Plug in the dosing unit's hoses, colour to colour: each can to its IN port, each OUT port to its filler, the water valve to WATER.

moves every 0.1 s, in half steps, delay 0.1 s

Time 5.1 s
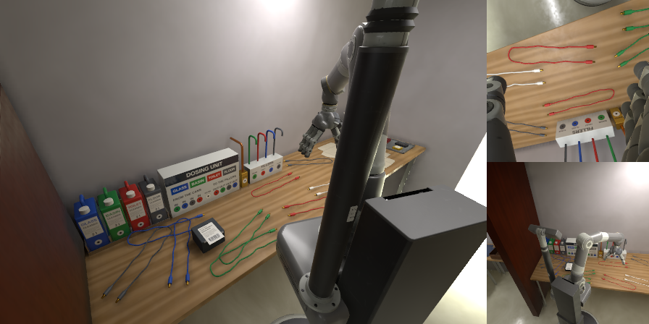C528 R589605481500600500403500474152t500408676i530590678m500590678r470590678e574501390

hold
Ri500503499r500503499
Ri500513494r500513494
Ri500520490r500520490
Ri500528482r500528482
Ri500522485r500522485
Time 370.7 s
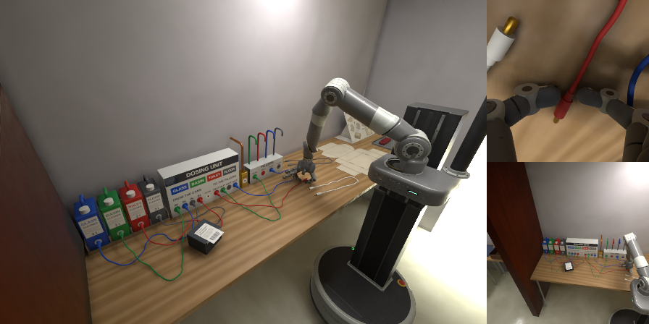C528 R598706560499599511412494546019t500479658i530624657m500521661r470627654e604549509

Rt500504499m500496499r500500499
R500500503500504500500t500505499m500494499r500499501
R498500504500508500500r500499501
R498500504500512500500t500504500m500495500
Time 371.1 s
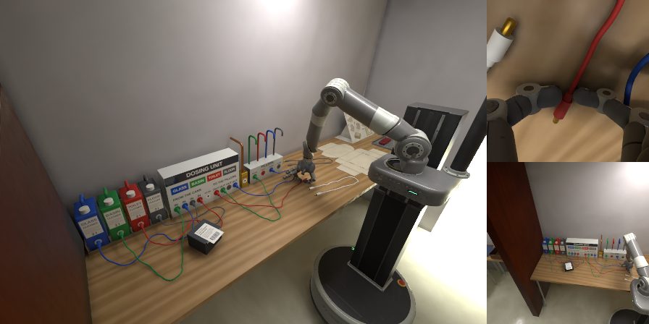C528 R598706560499599510412494547013t500481658i530623659m500517660r470624657e603549508

R501500504500514500500t500503500m500495500
R501500504499512501500t500503500m500495500
R501500504499510501500t500504500m500500499
R503500506500508500500t500501499m500498499
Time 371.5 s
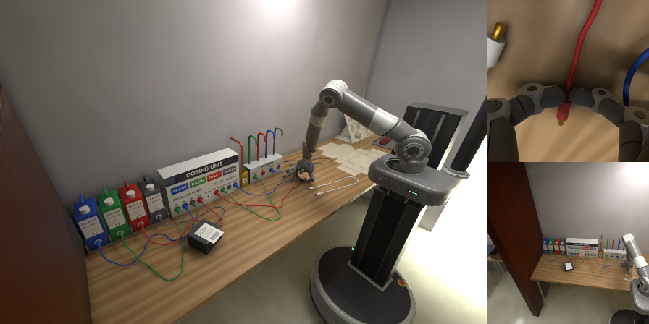C528 R598706561500599510417494555004t500484658i530623659m500511660r470624658e602550507

Rt500503498i500499500m500494497r500499501
Rt500502498i500498501r500497502
Ri500498501r500497503
R500500500i500501499r500497502
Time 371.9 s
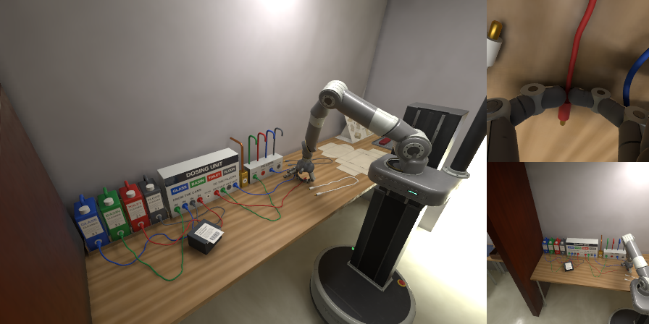C528 R598706562500599510418494557002t500485658i530618663m500510660r470622659e601551506

Rr500495504
Ri500504497r500496503
Rr500496503
hold
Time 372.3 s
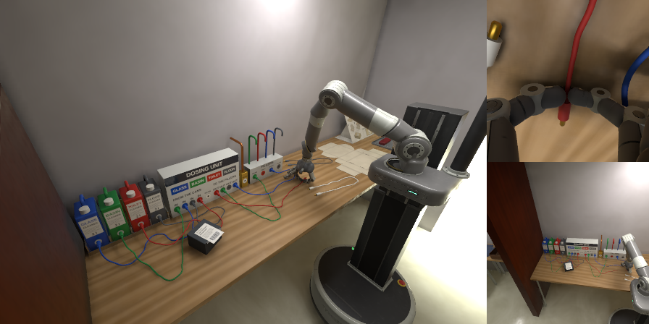C528 R598706562500599510418494557002t500485658i530617664m500510660r470618662e601551506

hold
hold
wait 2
R501498499
R499492490
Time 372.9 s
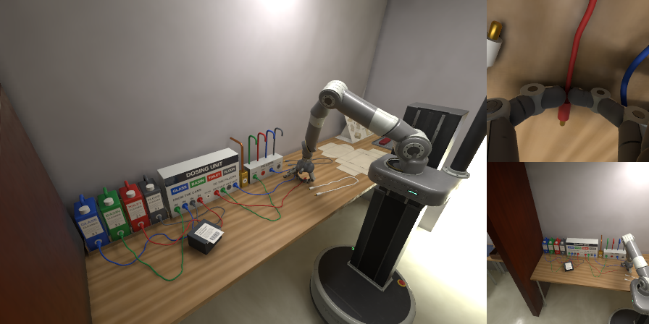C528 R598706562500599510418494557002t500485658i530620662m500510660r470617663e601551506

R494486478
R492484467500496500500
R489486458500490500500r500501500
R488486454500488500500r500501500
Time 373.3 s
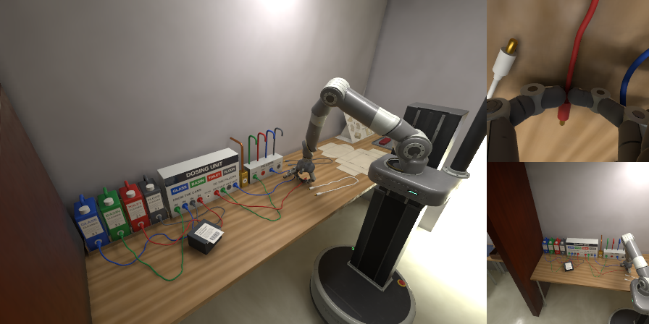C528 R597703556500599510417494555002t500485658i530620662m500510660r470616664e601548503

R488488451500488500500i500499500r500498501
R490492456500488500500i500499501r500501499
R492494464500490500500r500501499
R494496478i500496503r500498501
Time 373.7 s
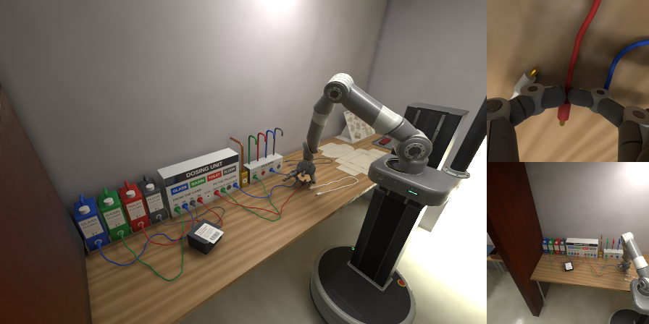C528 R594701546499599511412494547002t500485658i530619662m500510660r470616664e603542499

R499498493i500499501r500497502
hold
Ri500499500r500499501
Ri500500499
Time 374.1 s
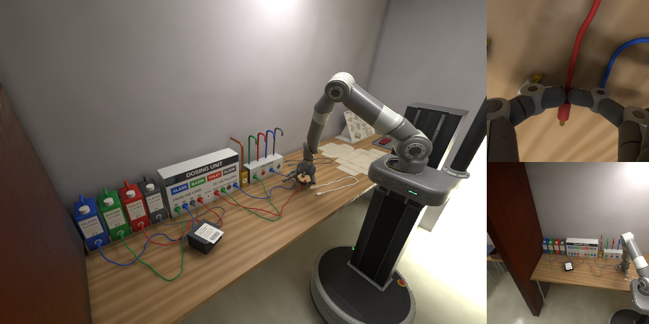C528 R594700544498599511412494546002t500485658i530618663m500510660r470614665e603541497

hold
Ri500497502
hold
hold
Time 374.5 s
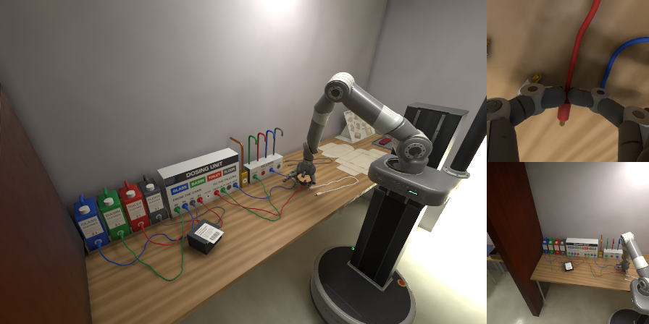C528 R594700544498599511412494546002t500485658i530616664m500510660r470613666e603541497

R500476500500498500500
R494450500500494500500
R479434500500484503500
R464432502501474504500
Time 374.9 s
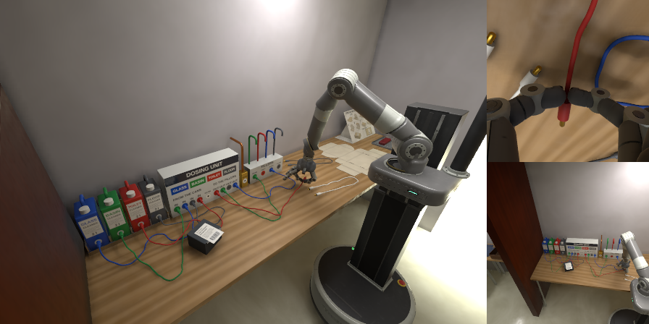C528 R592693544497599511410493543002t500485658i530613666m500510660r470613666e604538494

R449444506501462504500i500501499
R435460505501454504500i500502499r500501499e512484492
R429472505503452506500r500502499e511492506
R429480505501450507500t500503499i500502499m500495498r500502498e513494521
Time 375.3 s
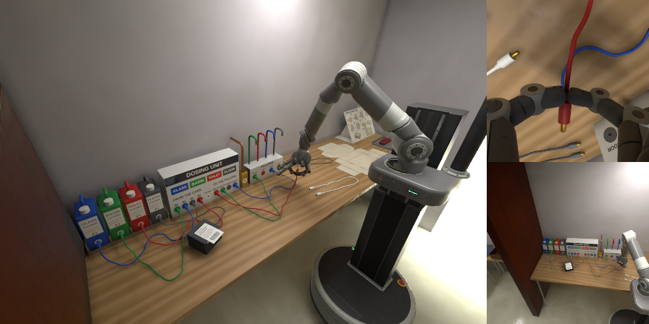C528 R580682546491599510401489513001t500485657i530614665m500509659r470614666e609530490

R433494506500450508500m500494497r500501499e510506534
R433510506500450508500t500504498i500499500r500503498
R430526506500450508500t500505498m500493496
R430538506498450510500t500505497i500498501m500492495r500506495
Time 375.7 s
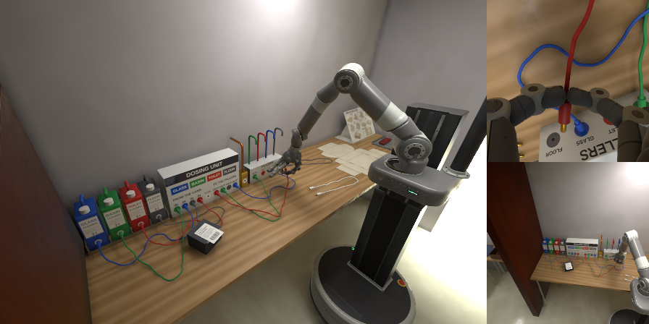C528 R566681546483598505403485479000t500486658i530615665m500509660r470612668e610532496

R432544508497452508500
R433542512497456508500t500506497i500499501m500490495r500502498
R441538524497470506500t500507496i500498501m500489494
R451536536498482504500
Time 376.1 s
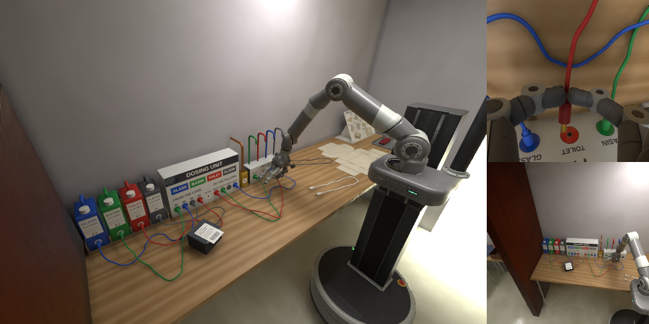C528 R549691549477597495420479443000t500486658i530613666m500509660r470613667e608543509

R461528538t500508496i500498502m500488493r500504497
R471520534500498503500i500498502m500487492
R486510521t500509495i500497502m500486492r500503498
Ri500496503m500485491r500501499
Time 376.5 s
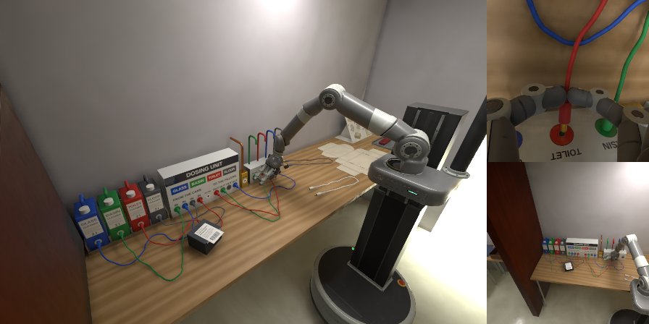C528 R541697556477597493424477439000t500486658i530611668m500509660r470614666e604555515

Rt500510494i500495503m500484490r500499501
Rt500508495i500493504m500487492r500497502
R497502500r500494504
R491506505503504500500i500493503
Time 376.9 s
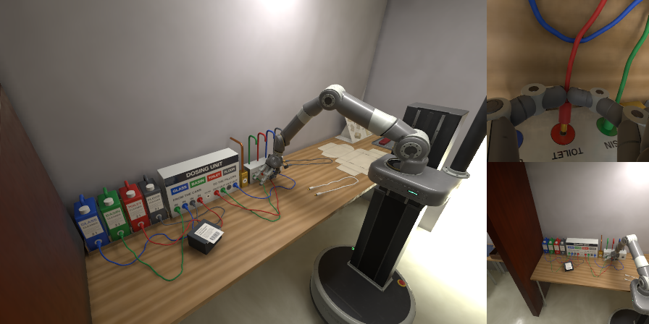C528 R541697557476597493424477439000t500486658i530604672m500509660r470613667e604556515

R487510509503508500500i500493503r500494504
R487510512t500509495i500493503m500485491r500494503
R488506514t500511494m500483489r500495503
R488504514500502500500t500508495i500496502m500487492r500496502
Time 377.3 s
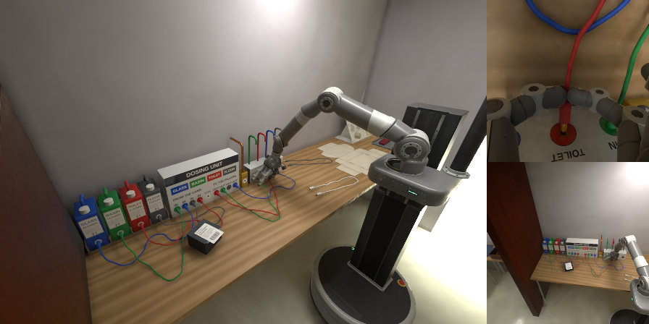C528 R538699558476597495422478441000t500486658i530597675m500509660r470606671e602558515

R491504511i500498501r500495503
R494502505t500509495m500486492r500496502
R500500503r500496502
hold
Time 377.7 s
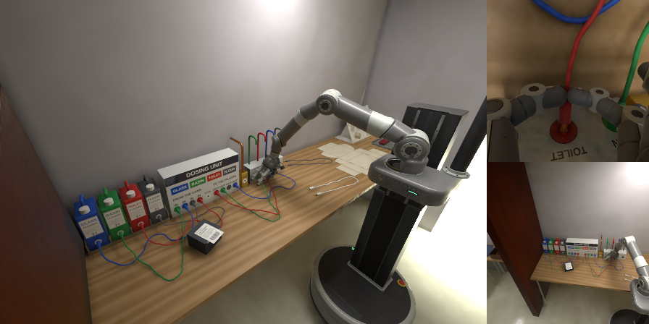C528 R536700561476597495421478442000t500486658i530594676m500509660r470600674e601561515

hold
R500492503501496501500r500498501
R501486504504494502500
R501482504506494503500t500510494m500484490
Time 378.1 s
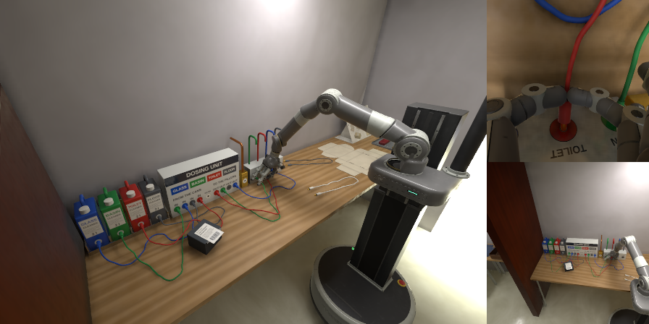C528 R537699561476597495423478441000t500486658i530594676m500509661r470598675e602561516

R500480506504494504500t500512492m500481487
R501480507503494503500t500514491m500478485
R500478508504494502500t500516489m500476483
R495480512506496503500t500518488m500473481
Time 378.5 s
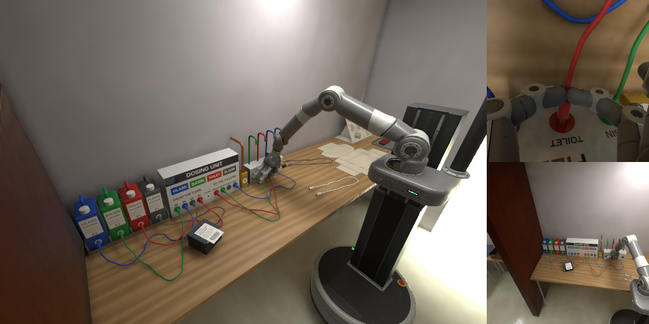C528 R537696561474597496425478437000t500486659i530594676m500509661r470597676e604557516

R492486512503496503500t500520486m500471478
R489488518503496503500
R485486522504496504500m500471478
R483486523
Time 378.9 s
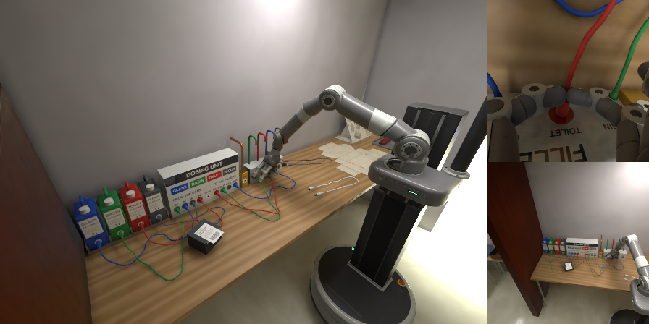C528 R537694562473596497428478434000t500486660i530594676m500509661r470597676e604556516

R483484526506498503500
R482482527
hold
hold
R488486516e499494496
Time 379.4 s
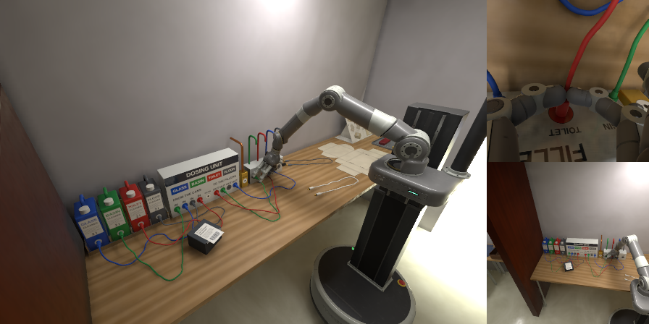C528 R536694563473596497429478433000t500486660i530594676m500508661r470597676e604557517

R492490510e500490494
R499496501e503490497
R503498494e503492497
R503500494e500496497
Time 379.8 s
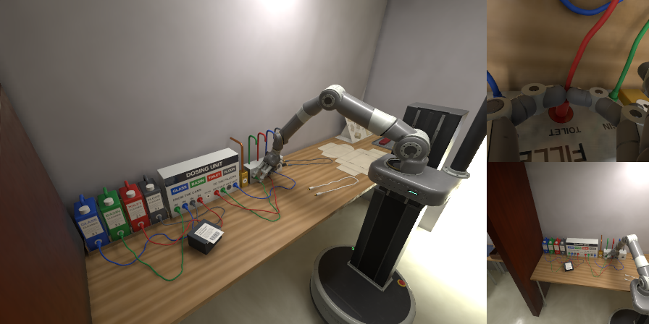C528 R536694562472596498429478433000t500486660i530594676m500508661r470597676e605556516

hold
R503498494
hold
hold
hold
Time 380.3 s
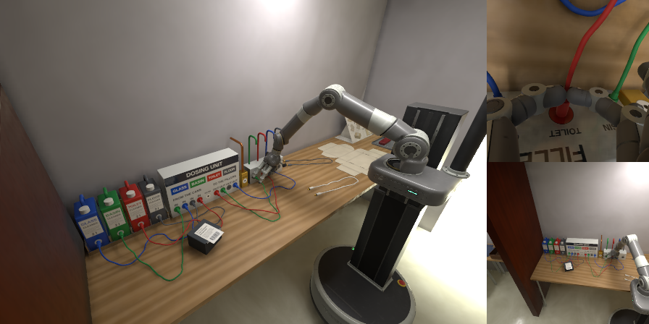C528 R537695562472596499429478433000t500486660i530594676m500508661r470597676e605556516

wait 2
R502498496i500501500
R500498497t500511491i500509496m500483486r500508495
Rt500495497i500517491m500505496r500516491
Rt500483499i500522487m500520499r500523485
Rt500481500m500523500r500520486
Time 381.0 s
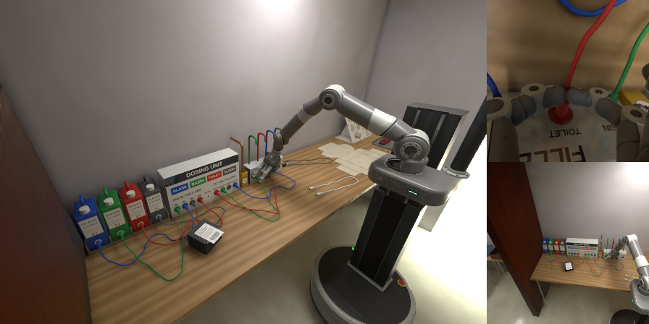C528 R537695562472596499429478433000t500486660i530599674m500508661r470601674e604556516

R503496497t500483501i500515488m500519502r500512490
R507482499t500492501i500509492m500508501r500505495
R513466496t500498500m500501500r500503497
R519458491t500501499
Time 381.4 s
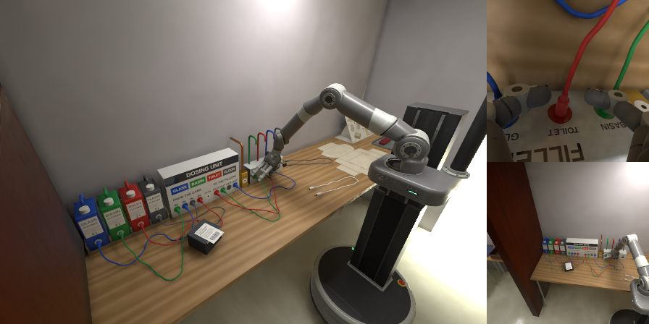C528 R537694562472596499429478433038t500468659i530620661m500530660r470622659e605554516

R525460483499502499500
R536456468499506493500
R548452452499508490500
R554450441499510487500
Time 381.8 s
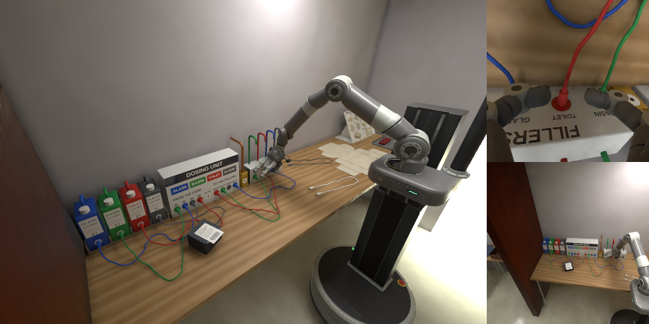C528 R542685559472596499428479434038t500468658i530624657m500530660r470624657e609543511

R556452439499510487500
R545462451498508489500
R532474466498506491500
R515488484
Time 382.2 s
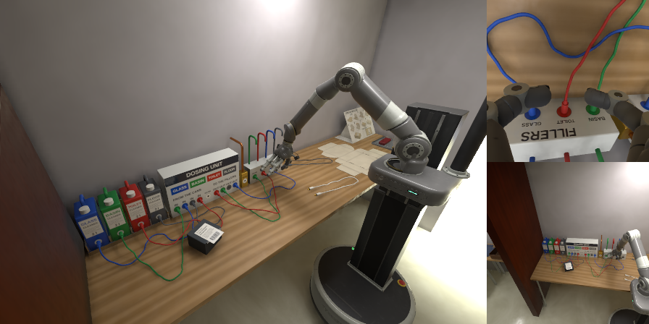C528 R555673545480598501422485440038t500468658i530624657m500530660r470624657e613530499

R503498494500502497500
hold
R500500500
hold
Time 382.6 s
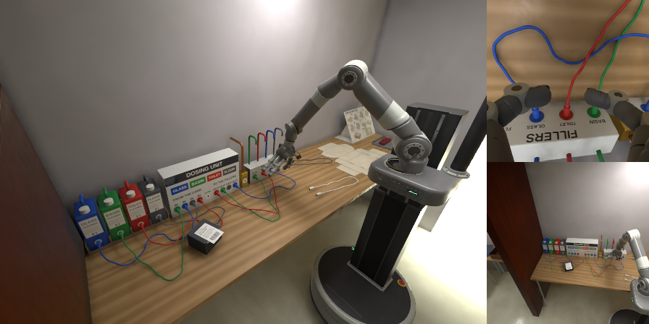C528 R556672543483598501420486441038t500468658i530624657m500530660r470624657e613529496

hold
R516502515500492500500
R532506533501482499500
R551510551500474497500e519504542
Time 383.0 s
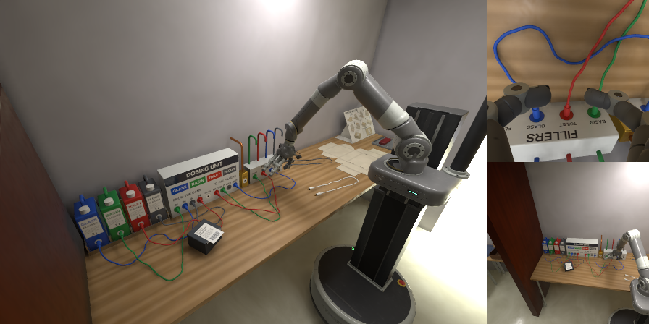C528 R558672544483599501422487439038t500468658i530624657m500530660r470624657e614529497

R563514564500468497500
R573514575503464497500
R575514580503462497500
R566514588503462497500
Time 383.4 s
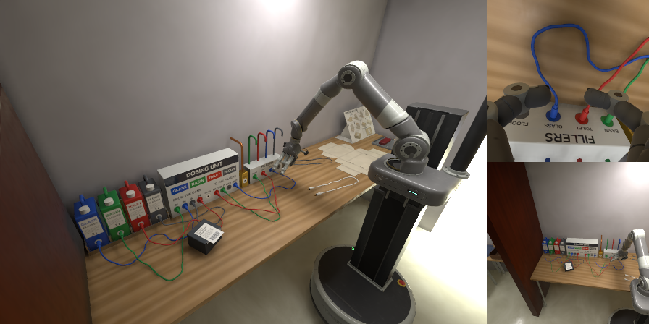C528 R571675558485599498438489422038t500468658i530624657m500530660r470624657e620530509

R553514598504464499500
R537514604503466500500
R525512609503470500500
R520512609504472499500e510556556
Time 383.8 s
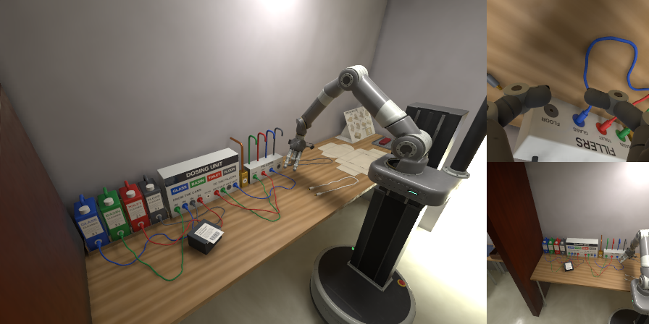C528 R583678580487599496463491407038t500468658i530624657m500530660r470624657e628537525

R517512609504472499500e507562553
R515512610504472499500
R517516606506472500500
R514536581504470502500e534578561
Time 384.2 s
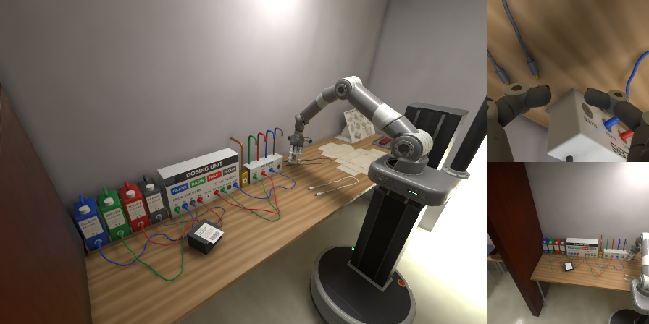C528 R587681604489599495485494401038t500468658i530624657m500530660r470624657e630551538

R507552553501470501500e555580564
R504550529503476500500e551562548
R501538510504484502500e535536527
R496522498e518518514
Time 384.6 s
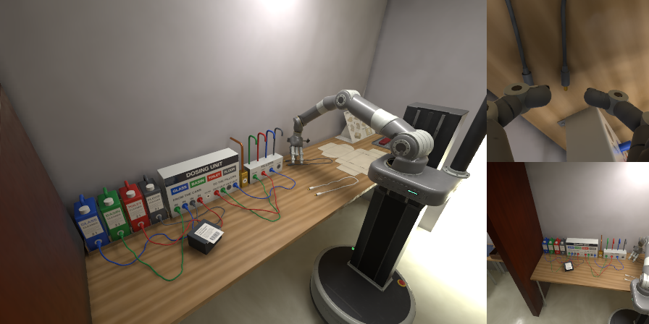C528 R590690618490599494507494400038t500468658i530624657m500529660r470624657e640568550

R499506499501498501500e504504504
hold
hold
R500518497501500499500t500504500m500496500
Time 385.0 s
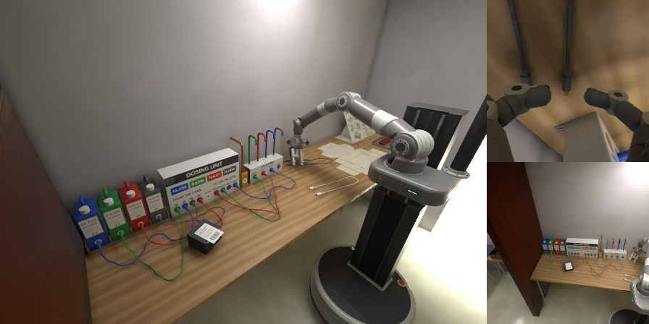C528 R590693618490599494511495401038t500468658i530624657m500529660r470624657e642570552

R500536497500500497500t500505500m500495500
R500544497
R500542497500498497500t500503500m500495500
R500534497t500503500m500495500
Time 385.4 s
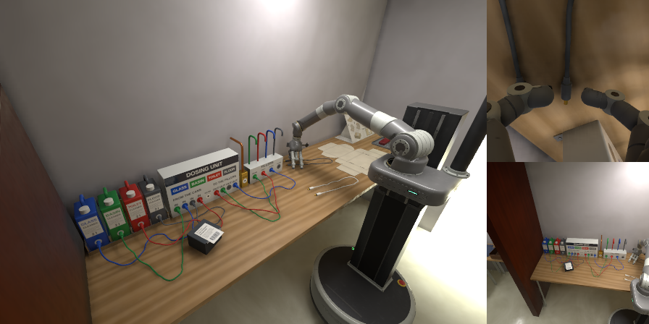C528 R590700617491599494511495401030t500472658i530624657m500525660r470624657e640575553

R500528497m500495500
R500514500t500503500m500495500
R500504500t500504500m500495500
Rt500504500m500495500
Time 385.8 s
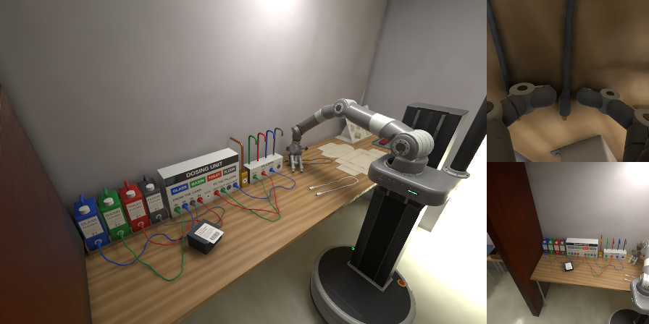C528 R590706617492600494511495401022t500475658i530624657m500520660r470624657e639580553

Rt500504500m500495500
Rt500504499m500495500
Rt500504499m500495500
Rt500504500m500495500
